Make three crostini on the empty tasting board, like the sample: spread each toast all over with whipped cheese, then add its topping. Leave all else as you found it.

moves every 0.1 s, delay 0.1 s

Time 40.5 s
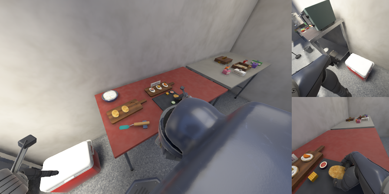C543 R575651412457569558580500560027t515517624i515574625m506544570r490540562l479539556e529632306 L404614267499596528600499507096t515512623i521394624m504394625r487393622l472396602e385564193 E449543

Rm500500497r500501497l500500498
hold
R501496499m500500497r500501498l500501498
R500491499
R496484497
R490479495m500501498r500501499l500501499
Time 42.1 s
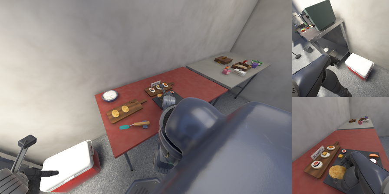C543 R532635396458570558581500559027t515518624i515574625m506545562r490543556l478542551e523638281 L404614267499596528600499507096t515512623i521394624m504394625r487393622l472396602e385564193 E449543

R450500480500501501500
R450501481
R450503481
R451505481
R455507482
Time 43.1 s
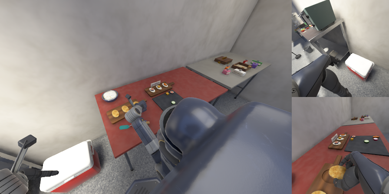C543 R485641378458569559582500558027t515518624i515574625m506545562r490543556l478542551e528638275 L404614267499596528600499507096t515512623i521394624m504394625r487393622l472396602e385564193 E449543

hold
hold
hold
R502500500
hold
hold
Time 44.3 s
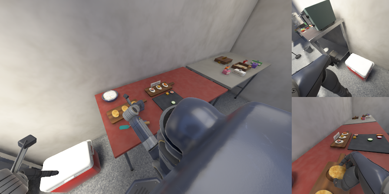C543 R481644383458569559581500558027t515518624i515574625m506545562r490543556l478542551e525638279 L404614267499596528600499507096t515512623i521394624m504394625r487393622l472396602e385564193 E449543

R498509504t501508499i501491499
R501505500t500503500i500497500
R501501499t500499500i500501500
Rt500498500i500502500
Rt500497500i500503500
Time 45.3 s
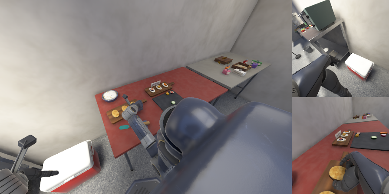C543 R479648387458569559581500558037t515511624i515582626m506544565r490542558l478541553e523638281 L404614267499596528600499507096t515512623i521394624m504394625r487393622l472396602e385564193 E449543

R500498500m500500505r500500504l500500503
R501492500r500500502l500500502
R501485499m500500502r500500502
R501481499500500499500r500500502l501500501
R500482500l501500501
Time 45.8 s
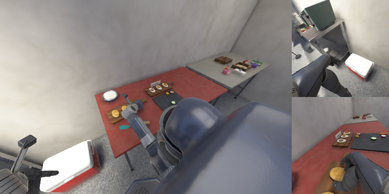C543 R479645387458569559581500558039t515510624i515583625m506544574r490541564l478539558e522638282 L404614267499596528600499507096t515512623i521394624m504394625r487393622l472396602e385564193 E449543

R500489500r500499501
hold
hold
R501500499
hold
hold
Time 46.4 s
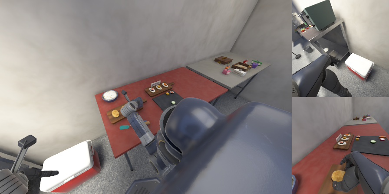C543 R479640387459570559581500558039t515510624i515583625m506544574r490540566l479539559e521638284 L404614267499596528600499507096t515512623i521394624m504394625r487393622l472396602e385564193 E449543

hold
R500499499
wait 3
Ri500502500m500500501
Rt500495501i502507501m499501512
Rt500487501i504513501m499513534
Rt500482499i506518499m499544546
Rt501484498i506512499m501557535
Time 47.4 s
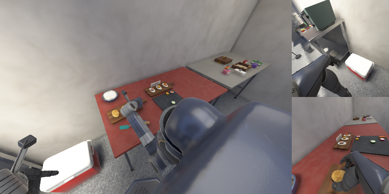C543 R478640386459570559581500558050t515503625i517591627m505545591r490540566l479539559e521638284 L404614267499596528600499507096t515512623i521394624m504394625r487393622l472396602e385564193 E449543

Ri504508498m501541514
Rt500496499m501522501
Rm501509499
hold
Rm500502500
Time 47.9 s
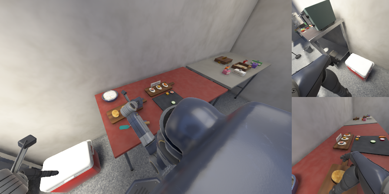C543 R478640387459570559581500558096t515488623i523606624m506604625r490540566l479539559e521638284 L404614267499596528600499507096t515512623i521394624m504394625r487393622l472396602e385564193 E449543

R502498496501498501500t500508501i500492501m500491500
R505495490502496503500t500512501i500488501m500488500
R509493483504492504500t500513501i500487500m500488500
R512491476505487504500t500513500i501489500m500488500
R513492472504484504500t500513500i501488500m500488500
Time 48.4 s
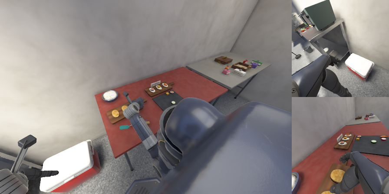C543 R480638382452566558577500564079t515499624i523593625m506594625r490540566l479539559e526638278 L404614267499596528600499507096t515512623i521394624m504394625r487393622l472396602e385564193 E449543

R512493473502482502500t500513500i500488500m500488500
R511495476501481499500t500512500i500488500m500488500
R510498479500481498500t500501500i500499500m500499500e509493474
R510499480499482497500t500506499i500497499m500497499r500500499l500500499
R509499481499482497500t500503500i500496500m500496500r500500501l500500501
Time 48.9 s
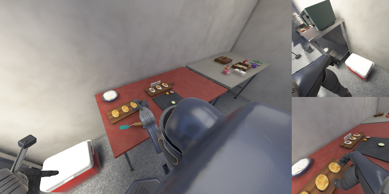C543 R485635368434564540552499586046t515516624i524577625m506577625r490540566l479539559e537635259 L404614267499596528600499507096t515512623i521394624m504394625r487393622l472396602e385564193 E449543

R508499481498481497500r500500501l500500501
R508499480498480496500t500502500i500499500m500499500r500500501
R508500479498480496500t500508499i499497499m500497499r500500498l500500498
R509501478499481496500t500501500i500499500m500499500r500500499l501500500
R509502475499482495500t500504500i500497500m500497500r500500499l501500499
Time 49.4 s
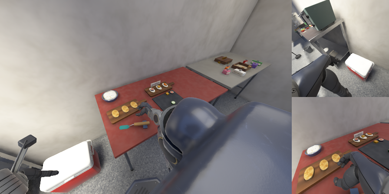C543 R490635356429569514519500598036t515522624i524573625m506574625r490540566l478539559e539633254 L404614267499596528600499507096t515512623i521394624m504394625r487393622l472396602e385564193 E449543

R510504473499482495500t500497501i500501501m500501501r500500501l500500501
R509505475499484495500m500501500
R507505480500489496500t500497500i500502500
R505504486500493497500
hold
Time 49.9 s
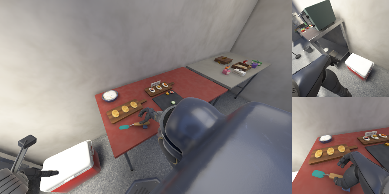C543 R494637344435575493491500600036t515521625i523573626m506573625r490540566l478539560e540631250 L404614267499596528600499507096t515512623i521394624m504394625r487393622l472396602e385564193 E449543

hold
hold
hold
R495504499501500497500
R489509500501501493500
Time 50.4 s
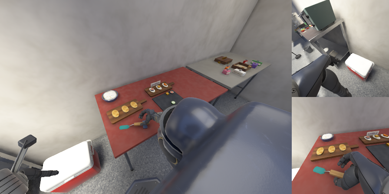C543 R495638341436577491486501599038t515521624i524573625m506573625r490540566l478539560e541631250 L404614267499596528600499507096t515512623i521394624m504394625r487393622l472396602e385564193 E449543

R484514501501501490500
R482516501502501489500
R486515500502501492500
R493513500
R498511500501500499500
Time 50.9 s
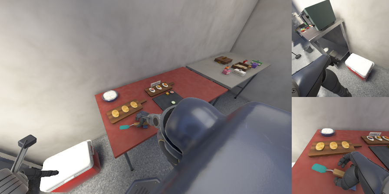C543 R488645342449585493488500599038t515521624i524573625m506573625r490540566l478539560e544631251 L404614267499596528600499507096t515512623i521394624m504394625r487393622l472396602e385564193 E449543

R501510499500500499500
R501506499
hold
hold
Rt500505500i500496500m500496500
hold
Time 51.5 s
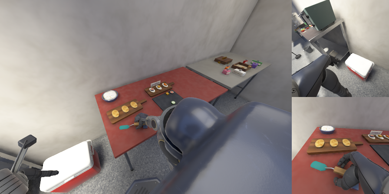C543 R487650342451587494488500599038t515521624i524573625m506573625r490540566l478539560e545630250 L404614267499596528600499507096t515512623i521394624m504394625r487393622l472396602e385564193 E449543

Rt500505500i500496500m500495500
Rt500504500i500496500m500495500
Rt500504500i500496500m500495500
Rt500504500i500496500m500495500
Rt500504500i500495500m500495500
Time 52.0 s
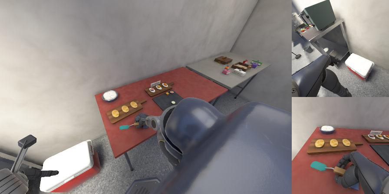C543 R487650342451587494488500599023t515528624i524567625m506566625r490540566l478539560e545630250 L404614267499596528600499507096t515512623i521394624m504394625r487393622l472396602e385564193 E449543

Rt500504500i500495500m500495500
Rt500499500i500495500m499500500
Rt500501500i500499500m500499500
Rt500510497i499497499m500496498r500500499l501500499
Rt501518495i499494498m500492497r500500497l501500497
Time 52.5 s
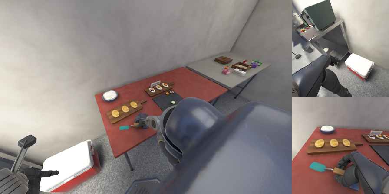C543 R487650342451587494488500599018t515529625i524562626m506562626r490540566l478539560e545630250 L404614267499596528600499507096t515512623i521394624m504394625r487393622l472396602e385564193 E449543

Rt502521493i499491497m499490496
Rr500500497l501500497
Ri498490497m499489496r500500497
Rl501500498
Rr500500497l500500498
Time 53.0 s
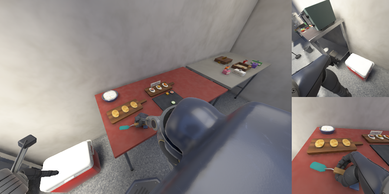C543 R487650342451587494488500599015t515532624i524561625m506561625r490540562l479539556e545630250 L404614267499596528600499507096t515512623i521394624m504394625r487393622l472396602e385564193 E449543

hold
R501496500r500501497l500500498
R501491500
R499484502
R497477506501500499500r500501498l500501499
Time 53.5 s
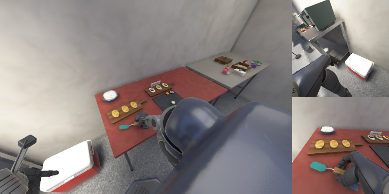C543 R487647342451587494488500599015t515531624i523561626m505561626r490541558l479539553e545631251 L404614267499596528600499507096t515512623i521394624m504394625r487393622l472396602e385564193 E449543

R492471516502499496500
R486467527502497494500
R480469536502496492500r499501499l500501499
R478472541502496491500
R476476544503497490500
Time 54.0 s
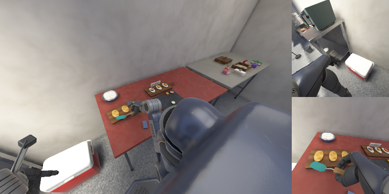C543 R480632356460592495483499599015t515531624i523561626m505561626r490542556l478541551e527638274 L404614267499596528600499507096t515512623i521394624m504394625r487393622l472396602e385564193 E449543

R476480545504497490500
R475484546504496490500
R474486547504496490500
R474487548504496490500
R474488548504496489500
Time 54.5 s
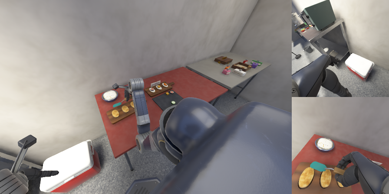C543 R467623381479598497476497597015t515531624i523561626m505561626r490542556l478541551e503630303 L404614267499596528600499507096t515512623i521394624m504394625r487393622l472396602e385564193 E449543

R474489547505496490500
R474489547505496490500
R474490547504496490500
R474491547504496490500
R475492544505496491500
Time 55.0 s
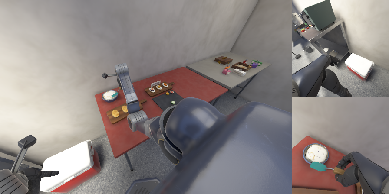C543 R453618408500600502467498595015t515531624i523561626m505561626r490542556l478541551e492612323 L404614267499596528600499507096t515512623i521394624m504394625r487393622l472396602e385564193 E449543

R478494540505496492500
R484497530503497494500
R489499519502498497500t501519493r500501500
R495500509
R499500502
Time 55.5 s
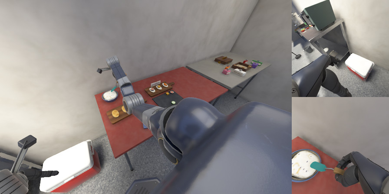C543 R444615425513599507462499592015t515532624i523561626m505561626r490543556l478541551e488591335 L404614267499596528600499507096t515512623i521394624m504394625r487393622l472396602e385564193 E449543

hold
R500499499501500500500
hold
R500501498
R496505497
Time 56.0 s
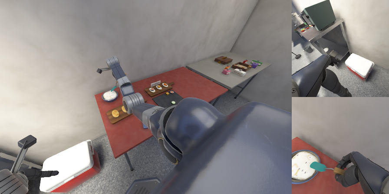C543 R444615425513599508462497592015t515532624i523561626m505561626r490543556l478541551e487591335 L404614267499596528600499507096t515512623i521394624m504394625r487393622l472396602e385564193 E449543

R492509497499499499500
R491511496498499499500
R491510495
R492508495t500519494i499490496
R494507496
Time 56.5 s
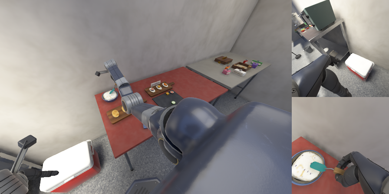C543 R440621424513599506461500592015t515532624i523561626m505561626r490543556l478541551e486590334 L404614267499596528600499507096t515512623i521394624m504394625r487393622l472396602e385564193 E449543

R495507496
R494507496
R496505497
R498502497
R499496497
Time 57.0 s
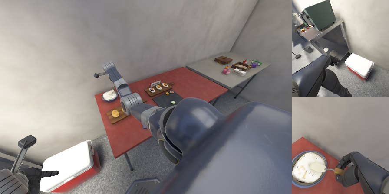C543 R437623423513599507461499592015t513531624i523560625m505561626r490543556l478541551e485590334 L404613267499596528600499507096t515512623i521394624m504394625r487393622l472396602e385564193 E449543

R501489497t504520493i499492497
R505484494499500501500
R509484489498500503500
R516493477497500506500
R523503466496500509500
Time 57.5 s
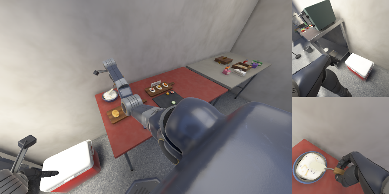C543 R439618421511599505461500592015t515531624i523561625m505561626r490543556l478541551e486592333 L404614267499596528600499507096t515512623i521394624m504394625r487393622l472396602e385564193 E449543

R526508459495500511500
R526509457495500511500
R526511457495500511500
R527512457494500511500
R527512457494500511500
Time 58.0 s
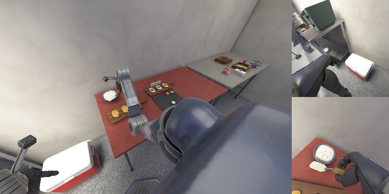C543 R453623397489599497461499592015t515531624i523561625m505561626r490543556l478541551e493616319 L404614267499596528600499507096t515512623i521394624m504394625r487393622l472396602e385564193 E449543

R526513457494499511500
R526515458494499511500
R525517459494500511500
R523518463495500510500
R519517469496500509500
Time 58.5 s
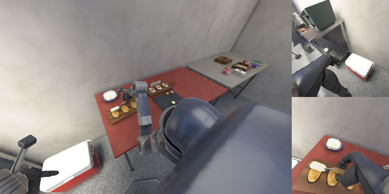C543 R466631374469594487461500592015t515531624i523561625m505561626r490543556l478541551e505631301 L404614267499596528600499507096t515512623i521394624m504394625r487393622l472396602e385564193 E449543

R514514477497500507500
R509510485498500504500
R505505493
R502501498499500500500
hold
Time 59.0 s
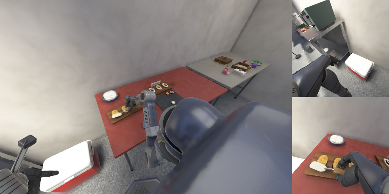C543 R471636365461591484461500592015t515531624i523561625m505561626r490543556l478541551e514636288 L404614267499596528600499507096t515512623i521394624m504394625r487393622l472396602e385564193 E449543

hold
R500507499500500499500
R500513499500501498500
R499514501
R498512504
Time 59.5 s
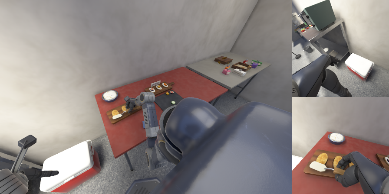C543 R471640365462591484462501592015t515531624i523561625m505561626r490543556l478541551e515637287 L404614267499596528600499507096t515512623i521394624m504394625r487393622l472396602e385564193 E449543

R495508508500501500500
R492503512t502519494m500489494
R490501514
R489500515
R490500515
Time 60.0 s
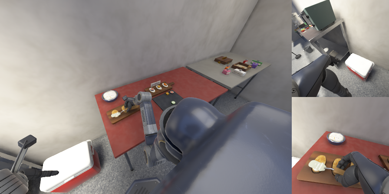C543 R466644371462591484463501593015t515531624i523560624m506561625r490543556l478541551e513636290 L404614267499596528600499507096t515512623i521394624m504394625r487393622l472396602e385564193 E449543

R490500515
R490500515
R490499515
R490494514
R491489512501500499500
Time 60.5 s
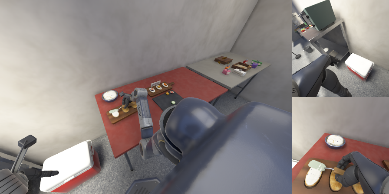C543 R461644379462591483463501593015t515531624i523560624m506561625r490543556l478541551e508633297 L404614267499596528600499507096t515512623i521394624m504394625r487393622l472396602e385564193 E449543

R493483512501500498500
R494478513502500497500
R491473521504500493500
R488470530505500489500
R485470537506500486500
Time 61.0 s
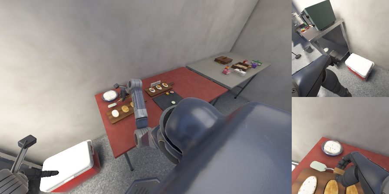C543 R455632390470595487462501593015t515531624i523560625m506560625r490543556l478541551e500627307 L404614267499596528600499507096t515512623i521394624m504394625r487393622l472396602e385564193 E449543

R484472542507501484500
R483476544508501483500
R483479544508500483500
R484483541508500484500
R486486537508500486500
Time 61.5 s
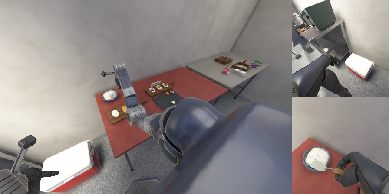C543 R448619414501600499463501593015t515531624i523560625m506560625r490543556l478541551e490606327 L404614267499596528600499507096t515512623i521394624m504394625r487393622l472396602e385564193 E449543

R489490528506500489500t502521493i499492498m500491496
R493493518504500493500
R497497508
hold
hold
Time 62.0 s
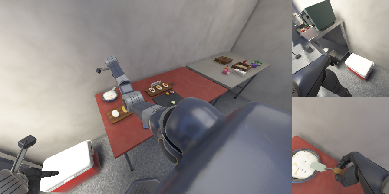C543 R444616426516599506463500593015t515531624i524561625m506561625r490543556l478541551e487588336 L404614267499596528600499507096t515512623i521394624m504394625r487393622l472396602e385564193 E449543

hold
hold
hold
R500499498
hold
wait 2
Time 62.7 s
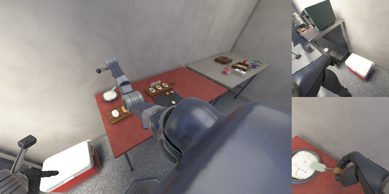C543 R444616425515599507463499593015t515531624i524561625m506561625r490543556l478541551e487588335 L404614267499596528600499507096t515512623i521394624m504394625r487393622l472396602e385564193 E449543

R497504497
R494510495
R492512494
R492510494
R493507495
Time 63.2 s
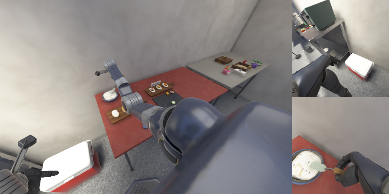C543 R441620424516599507463500593015t515531624i524561625m506561625r490543556l478541551e486590334 L404614267499596528600499507096t515512623i521394624m504394625r487393622l472396602e385564193 E449543

R495506496
R495506496
R494508496
hold
R497503497t504520493
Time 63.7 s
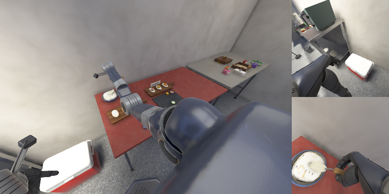C543 R438623423515599507463499593015t514531624i523561625m506561625r490543556l478541551e485590334 L404613267499596528600499507096t515512623i521394624m504394625r487393622l472396602e385564193 E449543

R499497497
R501488497
R506484495500500501500
R513484491499500503500
R524493481497500506500
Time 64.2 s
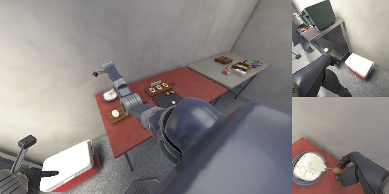C543 R439619421514599507463499593015t516531624i524561625m506561625r490543556l478541551e485591333 L404614267499596528600499507096t515512623i521394624m504394625r487393622l472396602e385564193 E449543

R532502473496500509500
R537508468495500511500
R539510466495500511500
R539511466495500511500
R539511466494500511500
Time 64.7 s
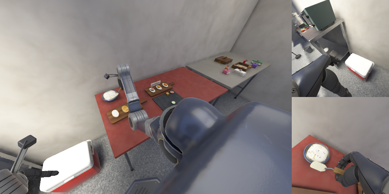C543 R454621407498600500463499593015t516531624i524561625m506561625r490543556l478541551e493611324 L404613267499596528600499507096t515512623i521394624m504394625r487393622l472396602e385564193 E449543

R539512466494500511500
R538513466494500511500
R537515466494500511500
R537517467495500511500
R534518471495500510500
